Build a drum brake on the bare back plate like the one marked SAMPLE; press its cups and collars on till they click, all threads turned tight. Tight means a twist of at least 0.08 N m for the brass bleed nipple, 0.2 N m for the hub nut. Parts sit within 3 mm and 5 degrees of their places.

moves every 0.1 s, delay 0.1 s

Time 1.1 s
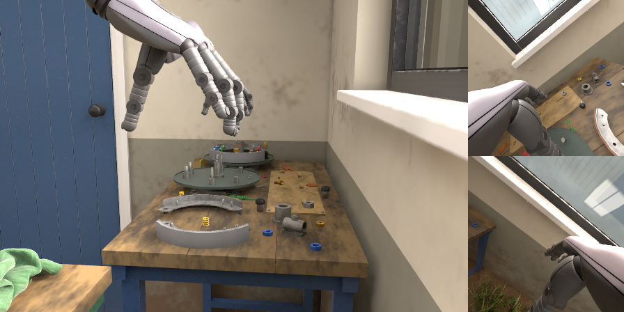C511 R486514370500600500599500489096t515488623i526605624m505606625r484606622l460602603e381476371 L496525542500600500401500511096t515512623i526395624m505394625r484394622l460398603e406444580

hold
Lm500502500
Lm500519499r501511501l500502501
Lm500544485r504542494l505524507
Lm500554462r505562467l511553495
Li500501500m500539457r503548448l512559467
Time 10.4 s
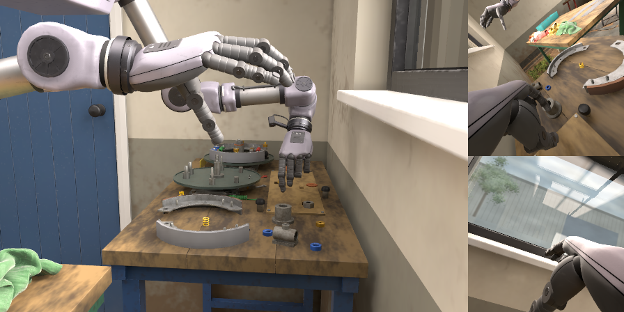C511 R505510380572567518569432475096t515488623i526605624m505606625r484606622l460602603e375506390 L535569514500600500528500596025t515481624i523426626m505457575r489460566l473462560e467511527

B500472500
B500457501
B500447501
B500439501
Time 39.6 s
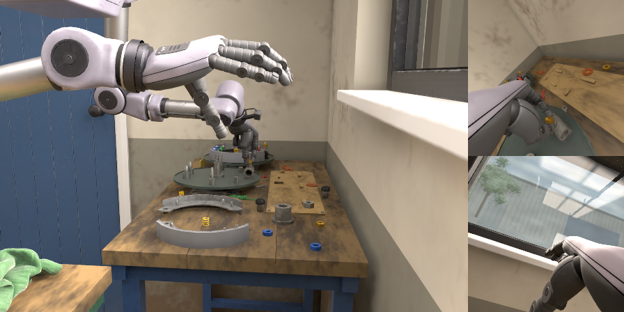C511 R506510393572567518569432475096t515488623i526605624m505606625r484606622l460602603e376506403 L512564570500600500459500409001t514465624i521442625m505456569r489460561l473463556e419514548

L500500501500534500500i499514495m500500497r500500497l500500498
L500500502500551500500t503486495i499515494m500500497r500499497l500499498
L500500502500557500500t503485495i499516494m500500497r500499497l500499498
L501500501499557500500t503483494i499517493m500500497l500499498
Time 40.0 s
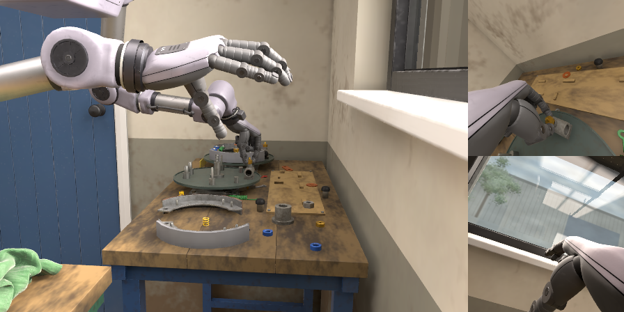C511 R506510393572567518569432475096t515488623i526605624m505606625r484606622l460602603e376506403 L513565570500600501419500441001t514465624i521442625m505456566r488459558l473462553e412508558

L501500500499557500500r500499498
L501500500499555500500m500499498l500499499
L501500501499548500500r500499499l500499499
L500500500499542500500
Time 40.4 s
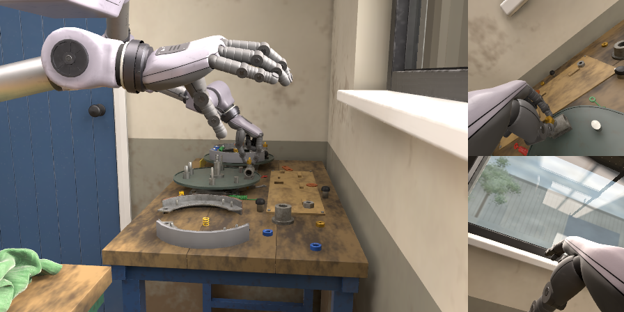C511 R506510393572567519569432475096t515488623i526605624m505606625r484606622l460602603e376506403 L513565570500600501401500515001t514465624i521442625m505455563r488458556l472461552e412490583

L500500501500541500500
L501500501500541501500
L501500500500542501500
L501500500499547501500
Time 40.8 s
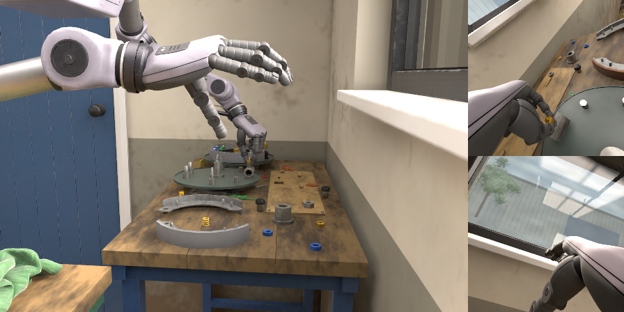C511 R506510393572567518569432475096t515488623i526605624m505606625r484606622l460602603e376506403 L513565570500600501431499572001t514465624i521442625m505455563r488457555l472460551e427478595

L501500499499553500500
L501499498499558500500
L500500498499559501500
L501500498500559501500
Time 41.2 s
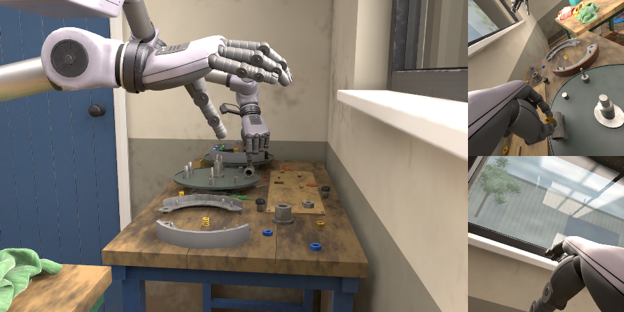C511 R506510393572567518569432475096t515488623i526605624m505606625r484606622l460602603e376506403 L513565570501600500501500600001t514465624i521442625m505455563r488457555l472460551e441490586

L500500498500556501500
L500499498500537501500
hold
L500500500501503501500
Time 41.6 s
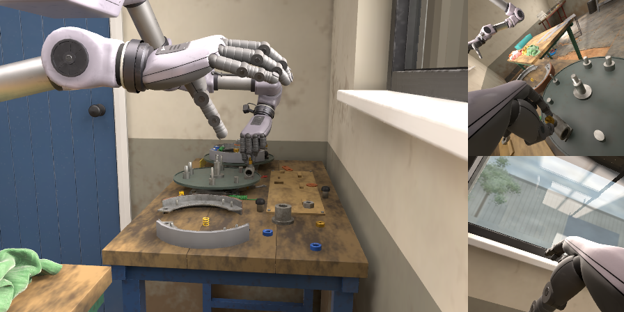C511 R506510393572567518569432475096t515488623i526605624m505606625r484606622l460602603e376506403 L514565569501600499551500586001t514465624i521442625m505455563r488457555l472460551e452499575

L500500500501501501500
hold
hold
Lt504487495i499515494l500499500
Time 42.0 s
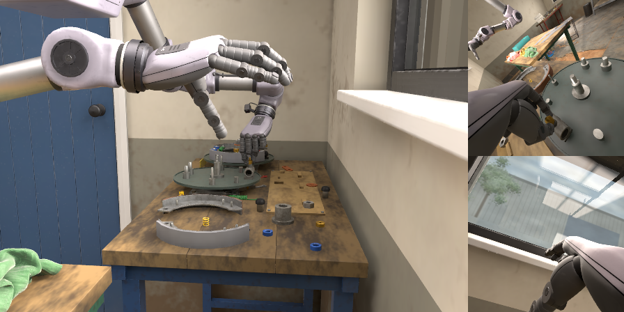C511 R506510393572567518569432475096t515488623i526605624m505606625r484606622l460602603e376506403 L514565569500600500552500585001t514465624i521442625m505455563r488457555l472460551e453500574

Lt501495499i499506498
Lt499500500i500499500l500501500
Lt499500500l500501500
Lt500500499i500499500
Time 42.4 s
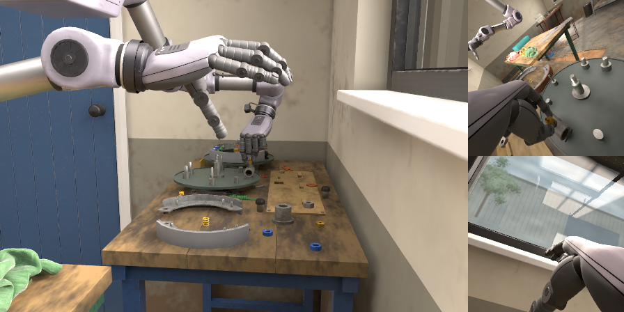C511 R506510393572567518569432475096t515488623i526605624m505606625r484606622l460602603e376506403 L514565569500600500552500585004t513467624i522440626m505455563r488457555l472461551e453500574

Lt500501500i500499500
Lt500502500i500498500
Lt501505500i501495500m500501503r500501503l500501502
Lt501504500m500501507r500502506l500501504
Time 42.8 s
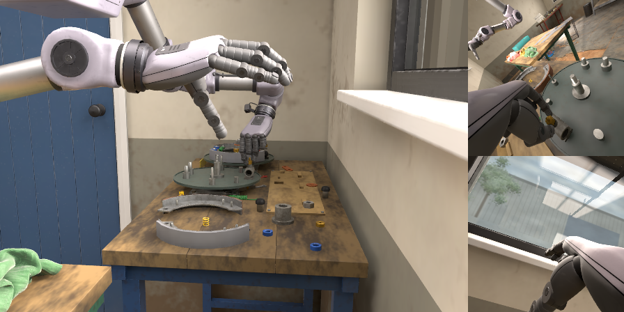C511 R506510393572567518569432475096t515488623i526605624m505606625r484606622l460602603e376506403 L514565569500600500552500585006t513468624i522438626m505455563r488457556l472461551e453500574

Lm500502507r500503506l500501505
Lm500500506r500501506l500501505
Lm500500505r500500504l500501504
L500500500500497500500r500500503
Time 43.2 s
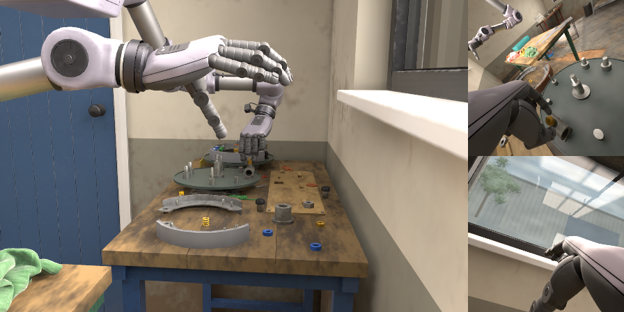C511 R506510393572567518569432475096t515488623i526605624m505606625r484606622l460602603e376506403 L514565569500600500552500585011t514471624i522435626m505457571r489460563l473462557e453500574

L500500501500479500500r500500502
L500500502500458500500l500500501
L499500503500445500500
L499500502500441499500
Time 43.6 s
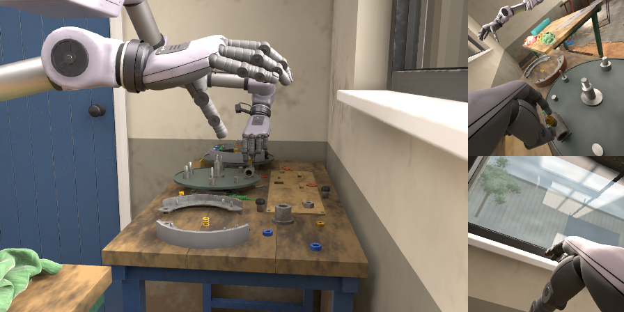C511 R506510393572567519569432475096t515488623i526605624m505606625r484606622l460602603e376506403 L514565570500600501516499599011t514472624i522435626m505457574r489460566l473463559e447496580

L500500501500442499500
L499500501499444499500
L499500501499450499500
L499499500499455498500
